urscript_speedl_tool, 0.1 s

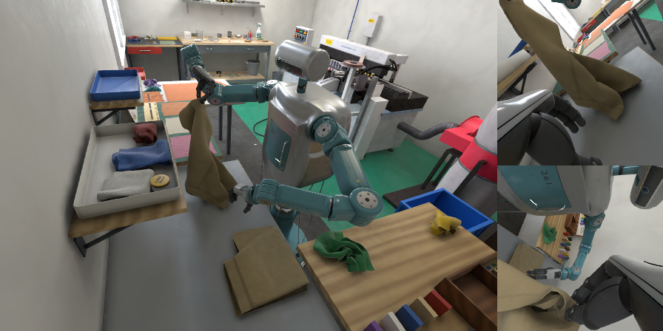R -164 370 927, -20 67 -71, 93 -9 -35, 0, tips 16 36 125, 21 50 126, 4 51 126. L 17 679 654, -12 99 12, 69 17 -70, 50, tips 15 -14 124, 21 -80 125, 4 -80 125. Base. Camera 860, 4 59 80, 100 -7 0

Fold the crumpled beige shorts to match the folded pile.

speedl(in_tool([0.063, -0.075, 0.027, 0.07, 0.05, 0.10]), a=5) # right
rq_move(255) # right
set_thumb([0.000, 0.000, 0.000]) # right
set_index([0.000, 0.000, 0.000]) # right
set_middle([0.000, 0.000, 0.000]) # right
speedl(in_tool([0.000, 0.000, 0.000, 0.00, 0.00, 0.00]), a=5) # left
rq_move(121) # left
set_thumb([0.000, 0.000, 0.000]) # left
set_index([0.000, 0.000, 0.000]) # left
set_middle([0.000, 0.000, 0.000]) # left
set_base([0.000, 0.000, 0.00])
